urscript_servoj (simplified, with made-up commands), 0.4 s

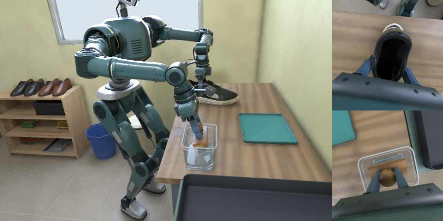R joints 88 58 -94 74 -88 66 -2, 585 -397 110, 29 10 -95, 30 -95 -1, 37. L joints 78 31 -88 108 -101 90 -94, 410 87 74, 0 1 -100, -16 99 1, 70. Torso joints 370. Base. Camera 853 -1054 517, -46 78 -42, 87 48 -7
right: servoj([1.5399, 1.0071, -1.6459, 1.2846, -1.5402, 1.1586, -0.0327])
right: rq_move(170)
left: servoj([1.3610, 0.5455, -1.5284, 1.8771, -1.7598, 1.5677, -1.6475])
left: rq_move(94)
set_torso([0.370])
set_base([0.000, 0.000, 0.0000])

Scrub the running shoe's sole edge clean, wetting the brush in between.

right: servoj([1.4401, 0.9817, -1.6571, 1.2439, -1.5508, 1.0539, -0.0491])
right: rq_move(255)
left: servoj([1.3613, 0.5431, -1.5295, 1.8737, -1.7587, 1.5704, -1.6476])
left: rq_move(114)
set_base([0.000, 0.000, -0.0002])
